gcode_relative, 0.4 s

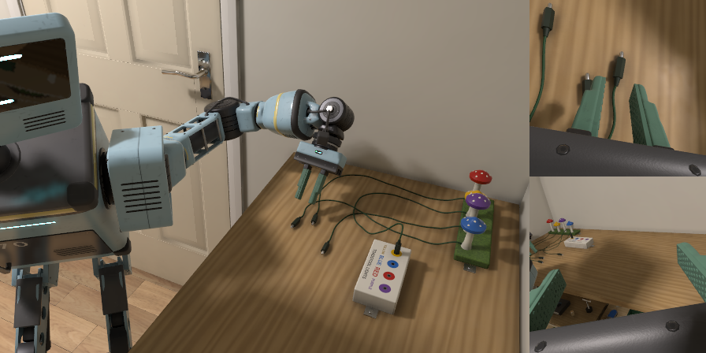R 405 -111 316, 23 97 -7, 97 -22 11, 110. L 88 608 56, 45 -45 -77, -70 -71 1, 25. Base. Camera 921 326 685, -82 18 -55, 21 98 1

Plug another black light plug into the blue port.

T2 G91 G1 X14.8 Y-15.6 Z-16.2 A-0.2 B-0.1 C0.1 S25.5
